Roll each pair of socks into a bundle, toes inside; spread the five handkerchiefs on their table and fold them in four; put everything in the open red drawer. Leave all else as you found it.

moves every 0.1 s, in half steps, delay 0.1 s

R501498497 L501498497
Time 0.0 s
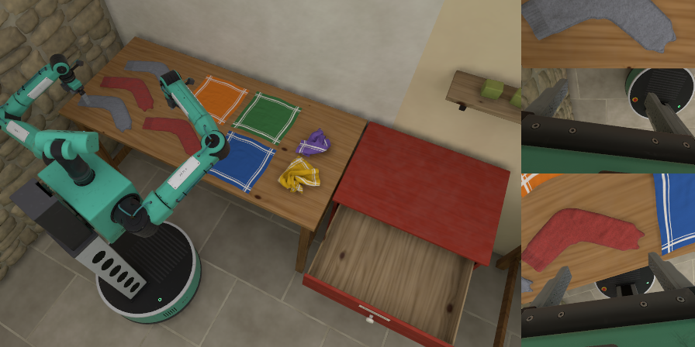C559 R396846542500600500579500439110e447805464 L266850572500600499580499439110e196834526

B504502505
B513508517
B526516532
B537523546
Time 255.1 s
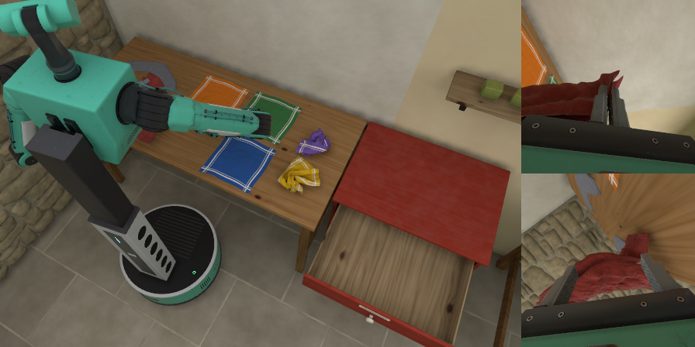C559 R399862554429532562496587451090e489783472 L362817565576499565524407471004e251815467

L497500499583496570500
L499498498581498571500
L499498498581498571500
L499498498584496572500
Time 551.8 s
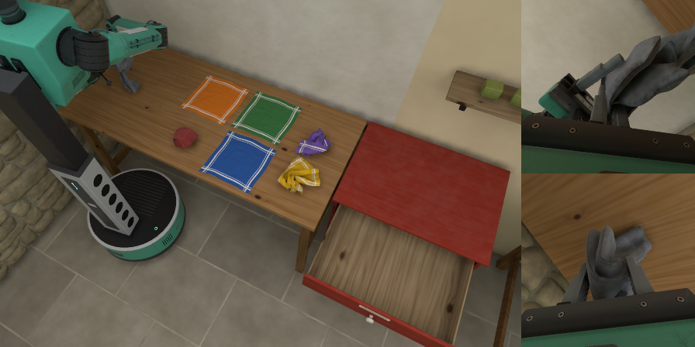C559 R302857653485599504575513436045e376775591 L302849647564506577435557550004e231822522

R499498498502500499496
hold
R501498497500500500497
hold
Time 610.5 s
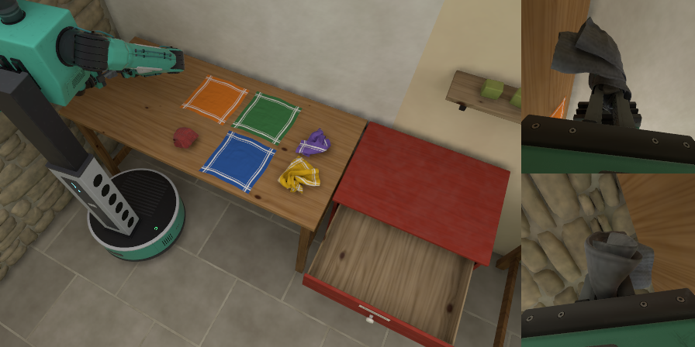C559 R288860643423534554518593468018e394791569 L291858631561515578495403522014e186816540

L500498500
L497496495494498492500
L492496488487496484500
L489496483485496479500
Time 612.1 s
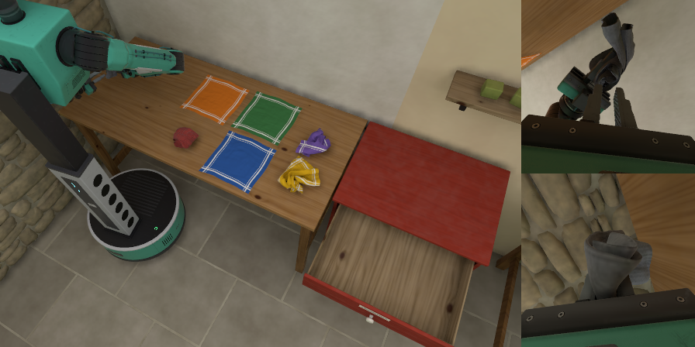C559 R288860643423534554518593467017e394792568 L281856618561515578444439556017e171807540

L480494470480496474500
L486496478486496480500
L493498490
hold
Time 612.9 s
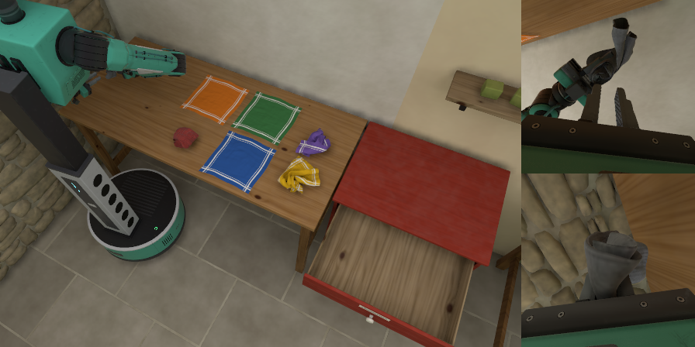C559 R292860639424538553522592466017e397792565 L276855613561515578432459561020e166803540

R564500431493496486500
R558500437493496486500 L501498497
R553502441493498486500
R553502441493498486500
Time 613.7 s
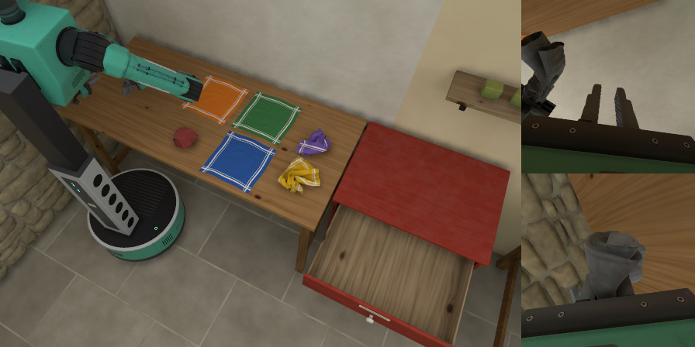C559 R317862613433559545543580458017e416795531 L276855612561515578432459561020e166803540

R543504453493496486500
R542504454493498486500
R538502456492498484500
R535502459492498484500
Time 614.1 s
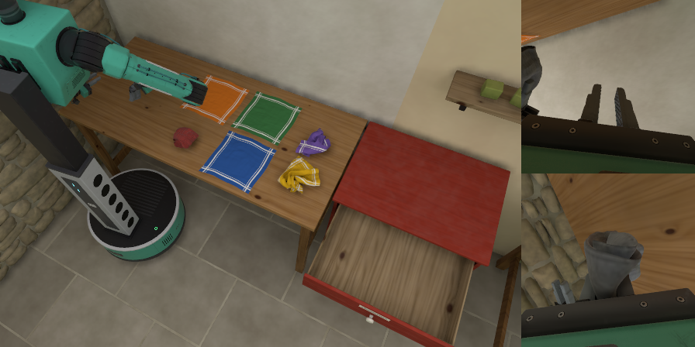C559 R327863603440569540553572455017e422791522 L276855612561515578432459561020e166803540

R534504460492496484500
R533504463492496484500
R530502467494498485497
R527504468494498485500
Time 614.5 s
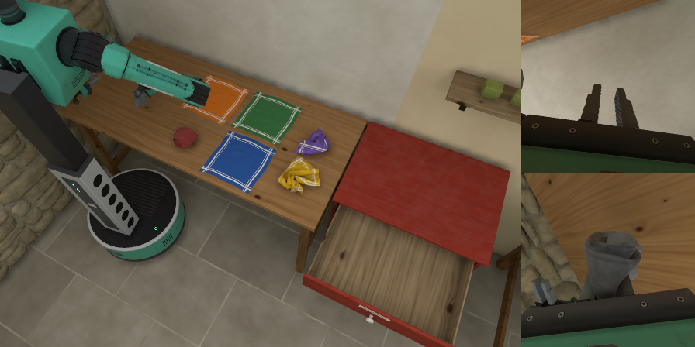C559 R334864595448578535562563452017e426787518 L276855612561515578432459561020e166803540

R523504470492498484500
R522504473492498484500
R519504475493498486500
R517510476495498491500
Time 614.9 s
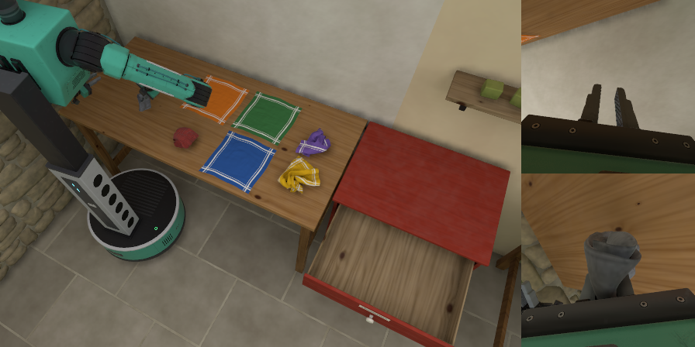C559 R339865590456584531568554450017e428785515 L276855612561515578432459561020e166803540

R514520479
R512532480
R511540481
R506544486
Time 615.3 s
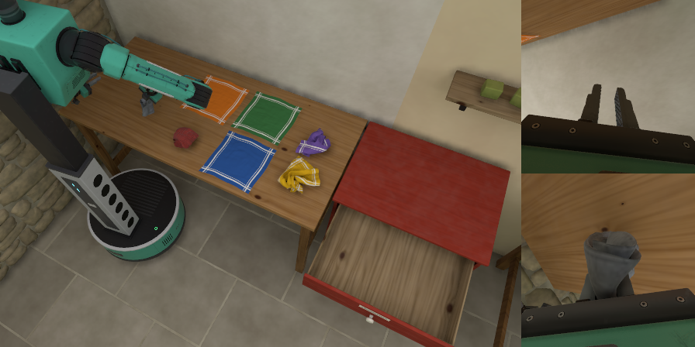C559 R343870585459587529571550450017e428784512 L276855612561515578432459561020e166803540

R503542492
R499536498
R493532504
R484530508
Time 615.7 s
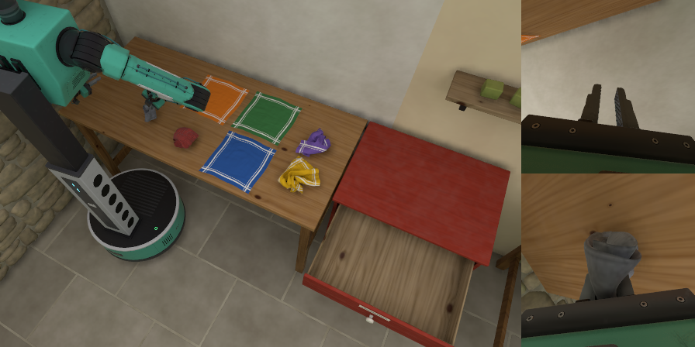C559 R343879584459586529571550450017e426787512 L276855612561515578432459561020e166803540

R480528510
R479524511
R479522511
R477518512
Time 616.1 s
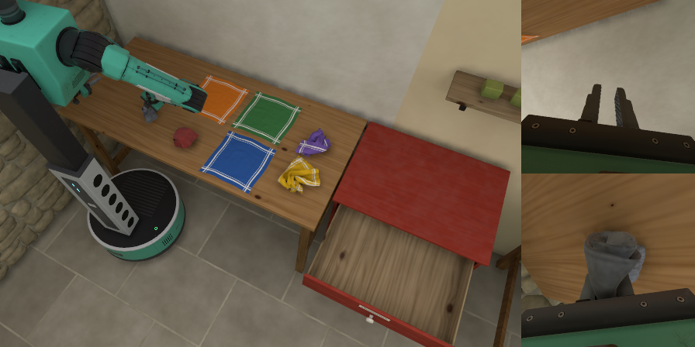C559 R339886587459586529571550450017e422792515 L276855612561515578432459561020e166803540

R480518513
R480516513e484516522
R480514513
R478512514 L499498498
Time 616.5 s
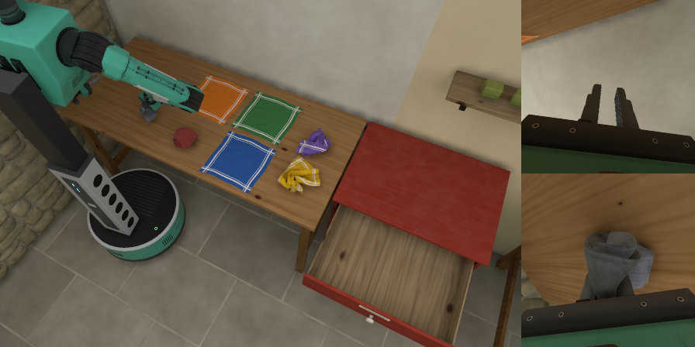C559 R335889589459586529571550450017e418796518 L276855612561515578432459561020e166803540

R478512514
R477510512
R477506512
R486504507
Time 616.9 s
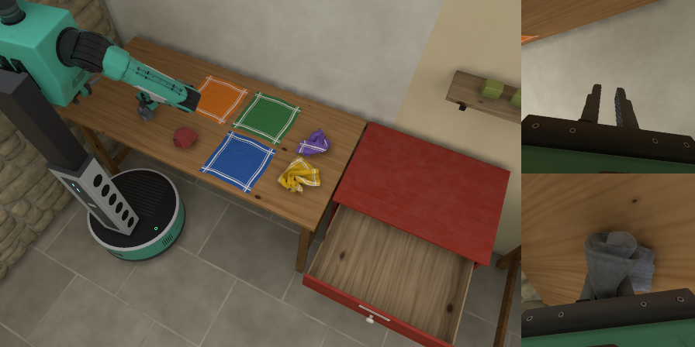C559 R330893593459586529571550450017e413800522 L276855612561515578432459561020e166803540

hold
hold
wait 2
R503498496
R504496495499500498520
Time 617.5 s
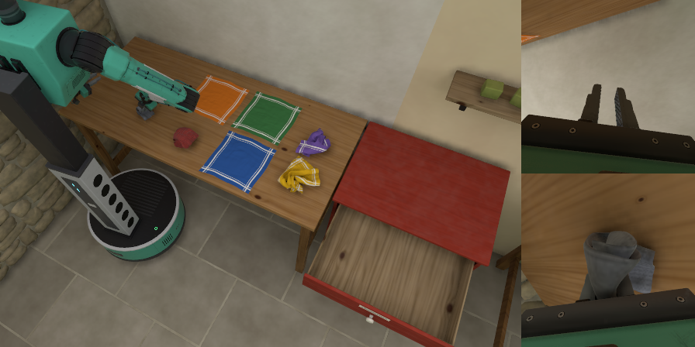C559 R329893594459586529571550450017e412801523 L276855612561515578432459561020e166803540

R506494495
R508492494500500500536
R509490491
R509490491500500500518
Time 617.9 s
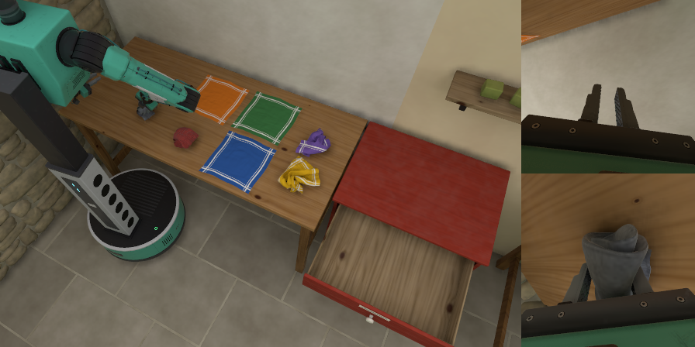C559 R330892593459587528571550450055e413800522 L276855612561515578432459561020e166803540

R511490490
R511488490500500500518
R509486491
R512486492
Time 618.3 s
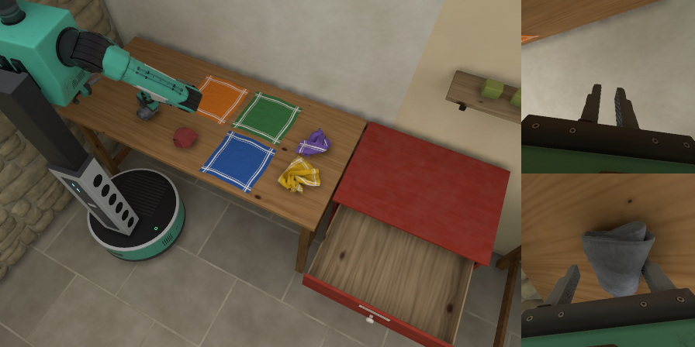C559 R332890591459587528571550450091e415798520 L276855612561515578432459561020e166803540

R513484491
R514482488
R518478486
R518472486
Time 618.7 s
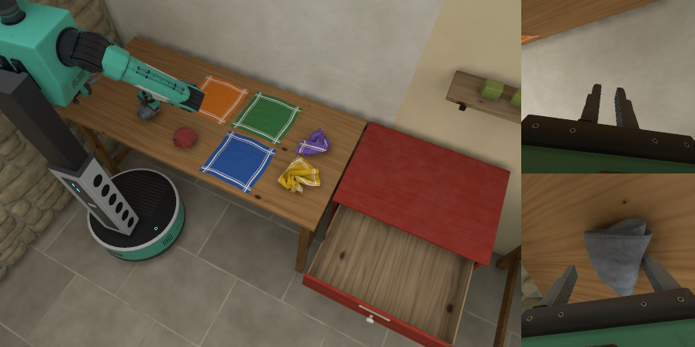C559 R335887589459587528571550450091e419796518 L276855612561515578432459561020e166803540

R518470486
R518468486
R518466486
R516464487
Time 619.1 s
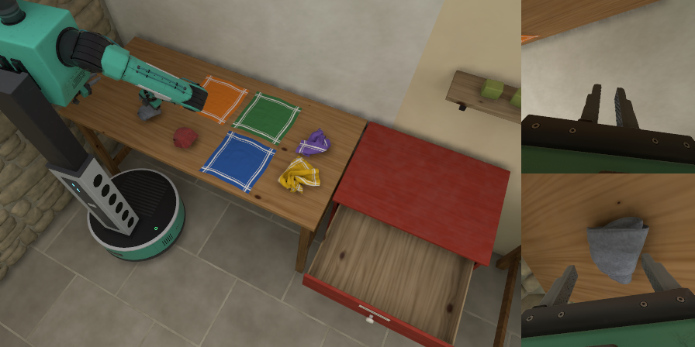C559 R339880586459587528571550450091e423791515 L276855612561515578432459561020e166803540

R517460489
R515458490
R514456488
R512456489
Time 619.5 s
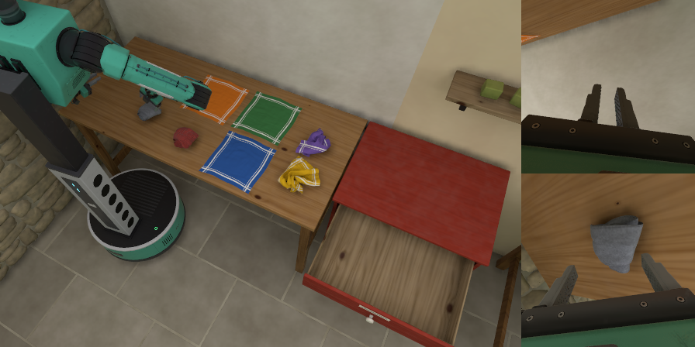C559 R343873584459587528571550450091e428785512 L276855612561515578432459561020e166803540

R508472494
R501490497
hold
hold
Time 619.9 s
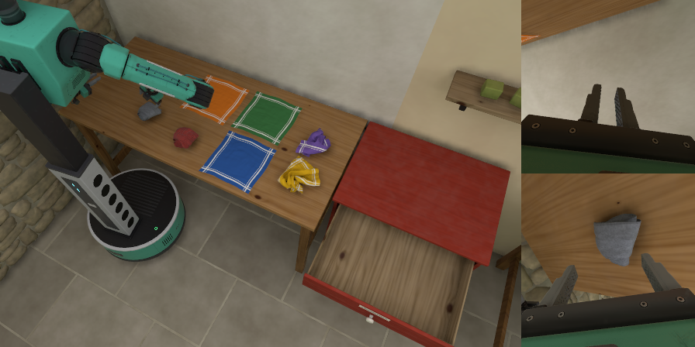C559 R345866583459587528571550450091e431781510 L276855612561515578432459561020e166803540

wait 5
R497498499
R494496501500504504500
R487490505498508510500
R477484507495514516500e499500507
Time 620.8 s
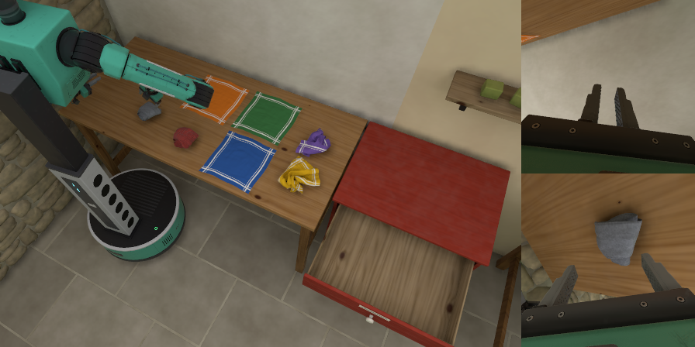C559 R344866583458586529570551449091e431781510 L276855612561515578432459561020e166803540

R466476513492520524500e499500512
R457468517490524532500e498502510
R453458522486530539500e496506506
R449448528484536544500e495506507
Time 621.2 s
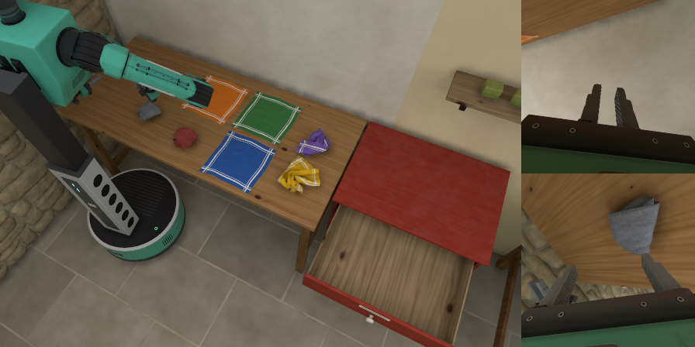C559 R338861586448580531552558437091e430782512 L276855612561515578432459561020e166803540

R448440535482540552500e496506509
R449430544476544559500e495506512
R452420551472548564500e494508514
R460410559468552570500e494508514
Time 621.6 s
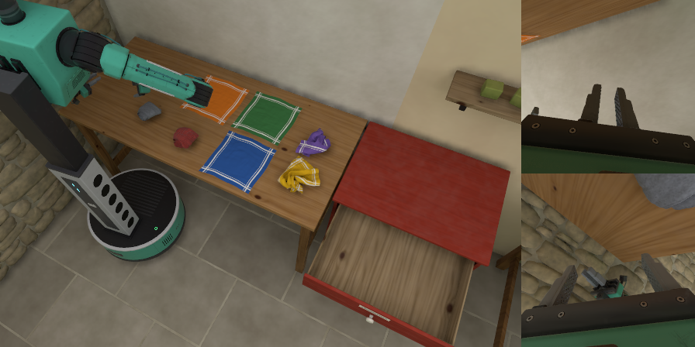C559 R327848594431561538506558419091e429783514 L276855612561515578432459561020e166803540

R471404566464554575500e494508514
R484400573460554581500e492508515
R497400578457556587500e490508516
R515404582453558589500e491510518
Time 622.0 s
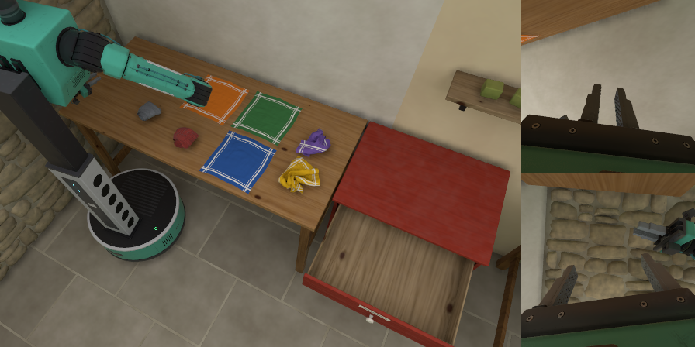C559 R320828609423531556448520417091e427785517 L276855612561515578432459561020e166803540

R529412584452556594500e489512517
R545424583451556597500e488514515
R558438578450556600500e488514515
R570458572451558602500e488512515
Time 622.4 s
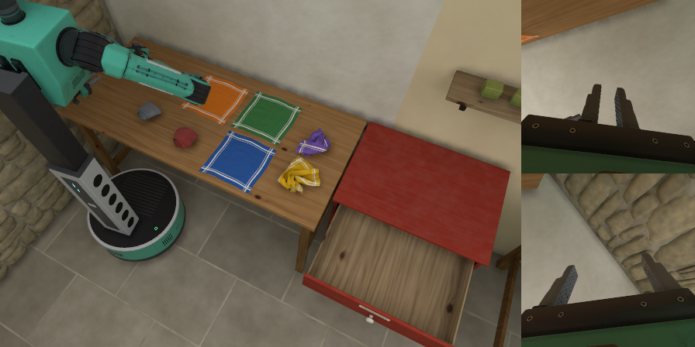C559 R327809628440507580430447452091e426787521 L276855612561515578432459561020e166803540

R577478562451558602500e486512516
R579498549451558602500e487512518
R575516538452558599500e488512520
R568532524453558593500e488510520
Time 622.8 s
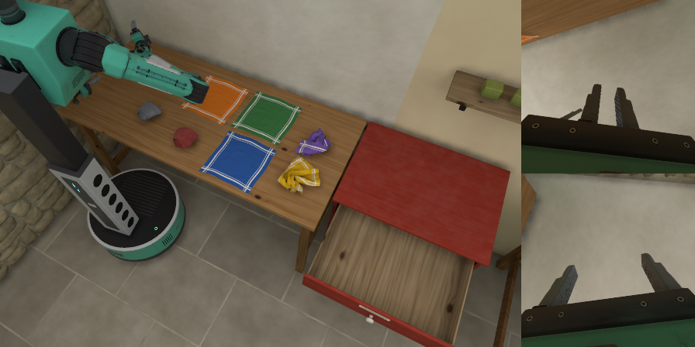C559 R341804641471506595474403498091e423789524 L276855612561515578432459561020e166803540

R560544507453560589500e487510518
R547552492455560584500e487510518
R536558477456558576500e489508517
R524558468457558569500e489506519
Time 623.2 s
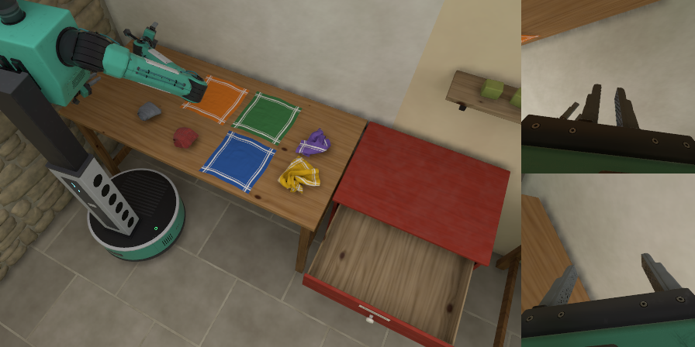C559 R355811645502531595549417526091e420791528 L276855612561515578432459561020e166803540

R512556458458556562500e489506519
R504550451458552555500e490506516
R497542445459550548500e490506516
R489534443462546540500e490504516
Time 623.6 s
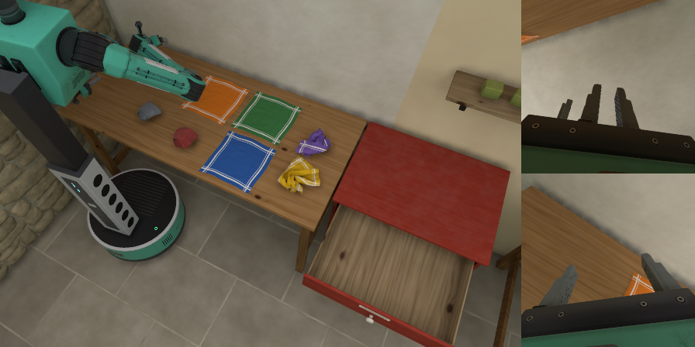C559 R360825636515568572593467512091e418793531 L276855612561515578432459561020e166803540

R487526444465540532500e492504515
R485520445466536526500e493504513
R485514449469530523500e492504511
R486508455473526518500e494502510
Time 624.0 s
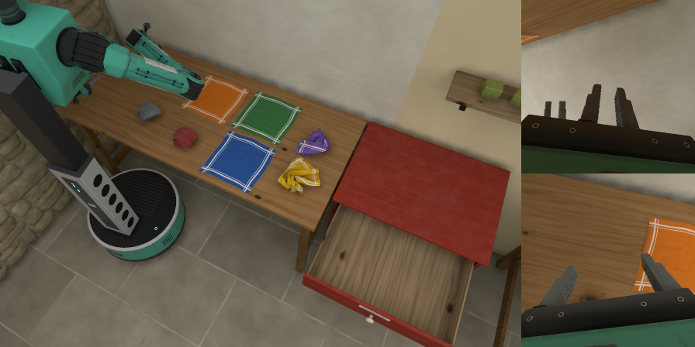C559 R358832624513588546599492486091e416794534 L276855612561515578432459561020e166803540

R489504461478522514500e496502509
R490502467482516509500e495502507
R492500475487510505500e496500506
R494500485493506504500
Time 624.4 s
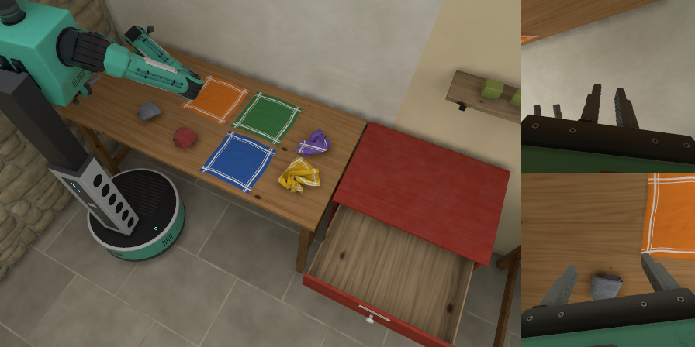C559 R355834616509595528596500471091e415794535 L276855612561515578432459561020e166803540

R498500492496504502500
hold
R499498498
hold
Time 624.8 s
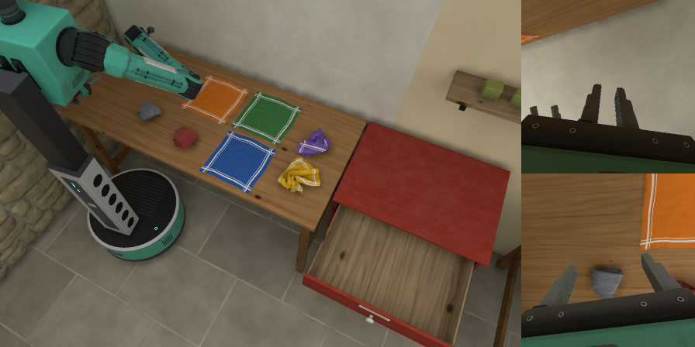C559 R354834614508597524595500467091e415794536 L276855612561515578432459561020e166803540

hold
L500498500499500498500
L499496507497498495500
L496492518494492488500e504506512
L496488531486484478500e508510516
L494484546482478469500e514512520
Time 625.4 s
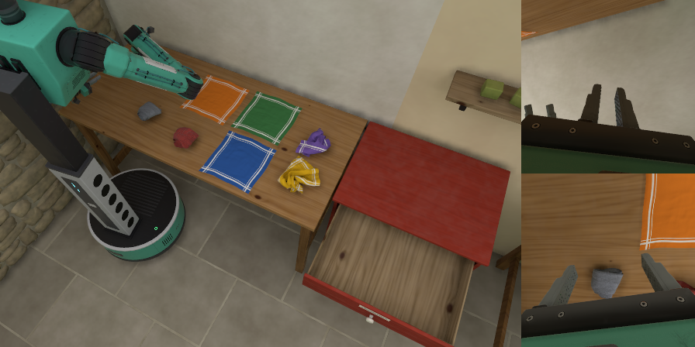C559 R354834614508597524595500467091e415795536 L276854614560514579430462560020e167804541

L492482556477474460500e518514522
L488482565473470451500e522518525
L485480573471464443500e525520532
L483480576469460435500e528520537
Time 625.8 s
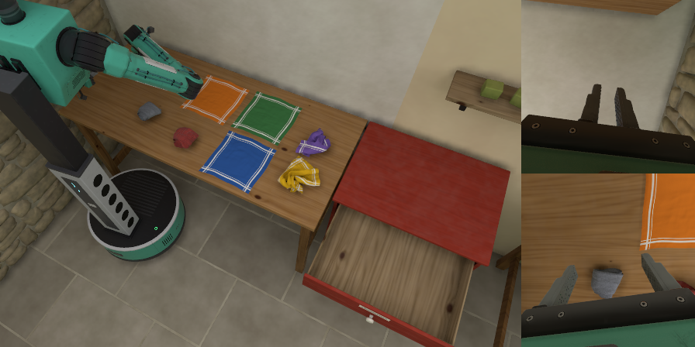C559 R354834614508597524595500467091e415795536 L275851625549513586414491550020e170807546

L483484576465458428500e533520542
L485488575463454423500e534520545
L487492572461452419500e537520551
L491496565462450416500e539518554
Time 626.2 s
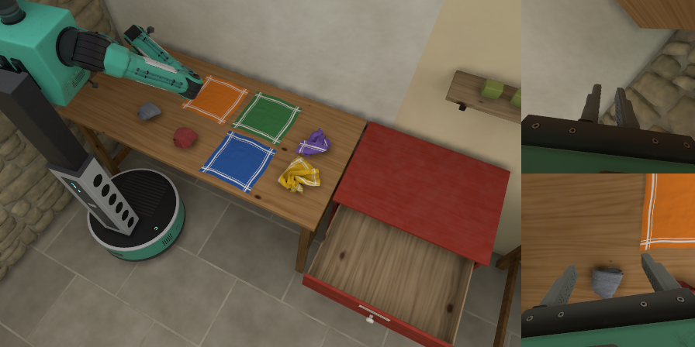C559 R354834614508597524595500467091e415794536 L271847644524518595416553511020e177811555

L495498556461448414500e541516558
L504502547460446413500e544512560
L514504536459444415500e545508562
L523502524459444420500e546504564
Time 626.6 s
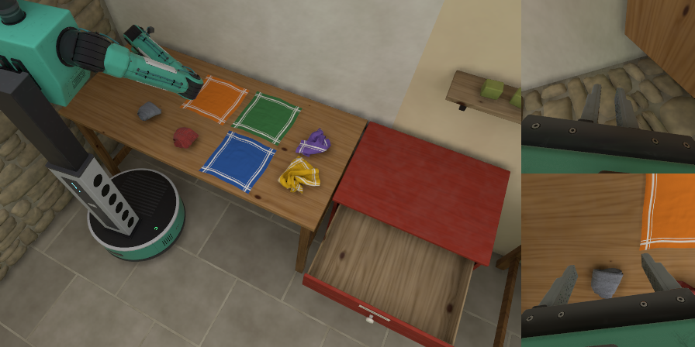C559 R354834614508597524595500467091e415795536 L270847657505535594461587470020e185814567

L533500512457446425500e546502564
L541496501458448432500e546498564
L546490492457448439500e544494563
L550484483458450445500e543492561
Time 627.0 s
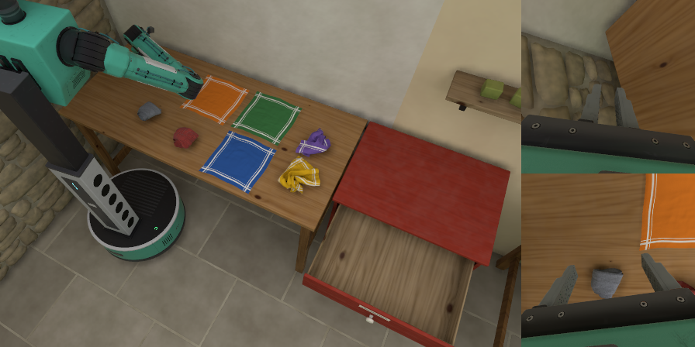C559 R354834614508597524595500467091e415794536 L277847662496565576539571441020e195815581

R499498498 L551478476458456452500e540490556
L548474471459460460500e537488551
L543470469464464469500e534486548
L538470469467470474500e529484544
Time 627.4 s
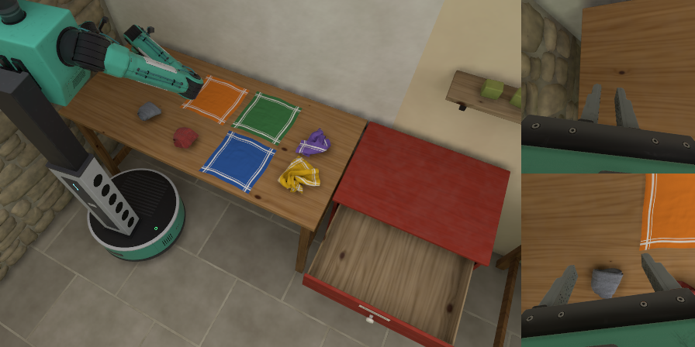C559 R354834614508597524595500467091e415794536 L288843658501586551579530447020e203813593

L535470471469474480500e528486537
L529470474475478486500e525488532
L521474476479484490500e520488526
L513480482485488492500e513490520
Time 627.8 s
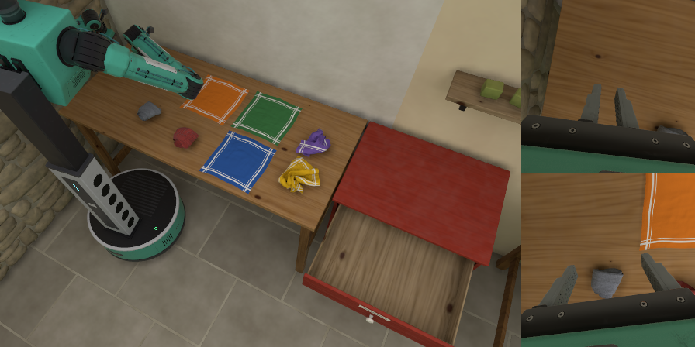C559 R354834614508597524595500467091e415795536 L296837652507595532592507462020e209810601

L507484487491492496500e509494513
L503492492495496498500e506498508
hold
hold
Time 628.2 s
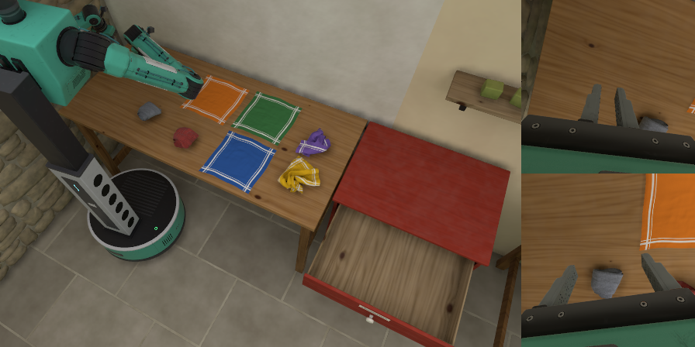C559 R354834614508597524595500467091e415795536 L298834649508597524595500468020e211808603

hold
L499498498
hold
hold
L497498499
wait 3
B499498500
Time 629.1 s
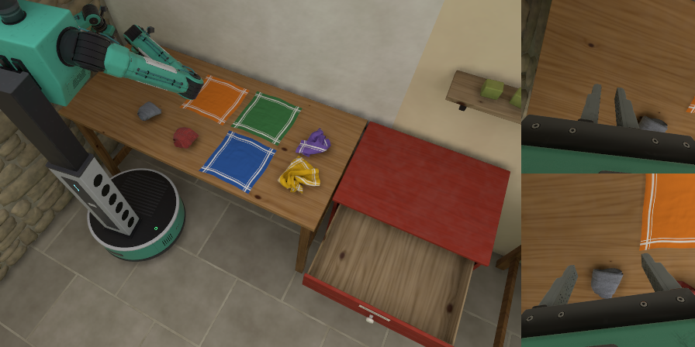C559 R354834614508597524595500467091e415795536 L298834650508597524595500468020e211808604

B498494499
B497489499
B496484499
B494480498
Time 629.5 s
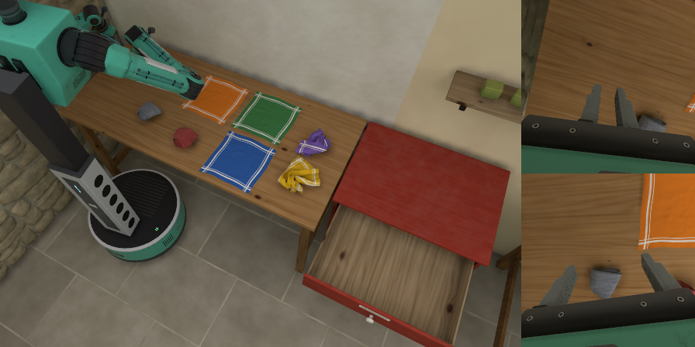C559 R356834613509597524594500467091e417795534 L300834648509597524595500467020e213808602

B493475498
B492470497
B490466497
B489463497
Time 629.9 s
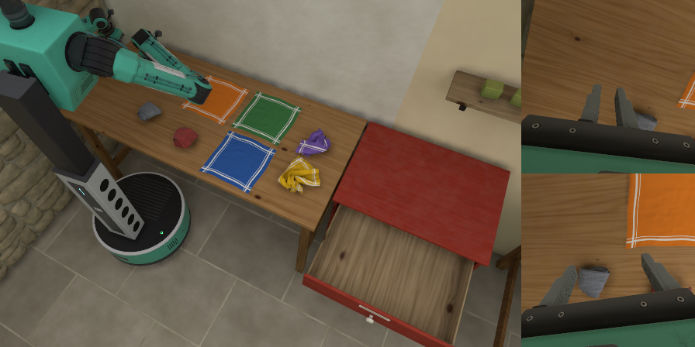C559 R365834607509597524594500467091e426795527 L308834643509597524594500467020e223808596

B488458496
B487454495
B485450495
B484447496
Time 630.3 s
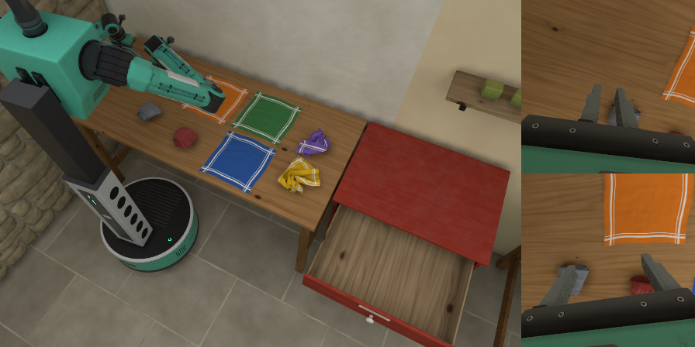C559 R383834594509597524594500466091e442795514 L327834631509597524594500466020e239808586

B483444495
B483441494
B482439494
B482436495
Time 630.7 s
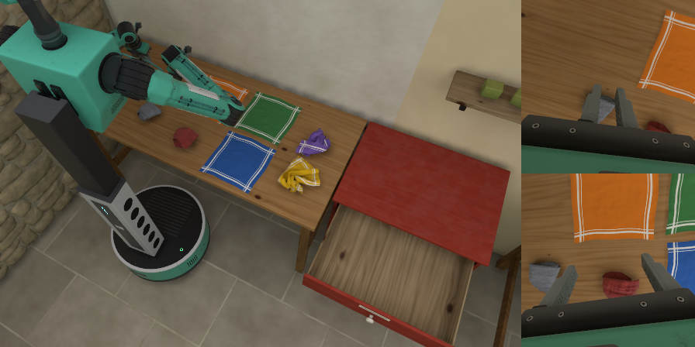C559 R405834577509597524593500464091e463795497 L350834615509597524593500464020e261808572

B481434494
B480433494
B479431493
B480430493
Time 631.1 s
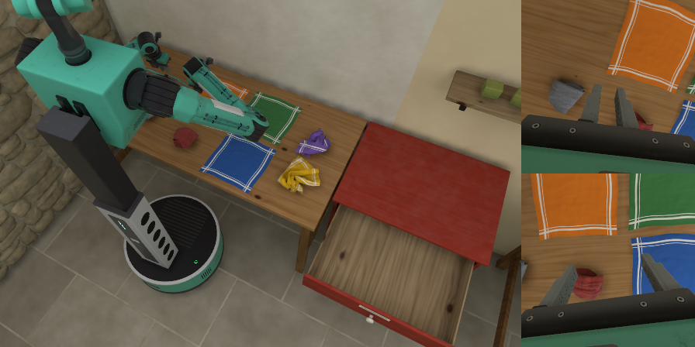C559 R431834558510597524593500462091e487795476 L376834596510597524593500463020e287808555

B480429494
B479429494
B479429493
B479429493
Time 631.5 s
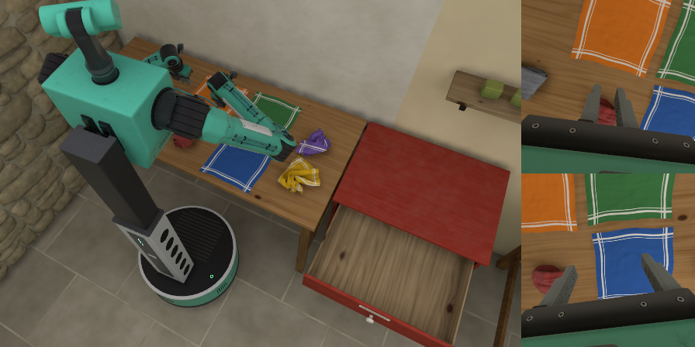C559 R458834536510597524592500461091e512795453 L404834576510597524592500461020e314808536

B479430494
B480431494
B480432494
B481433494
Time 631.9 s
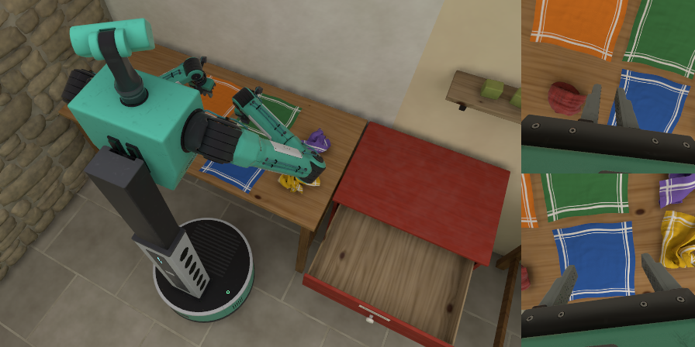C559 R481834516510597523591500459091e537795430 L428834557510597524591500459020e341808517

B481436494
B482438494
B482440494
B483442495
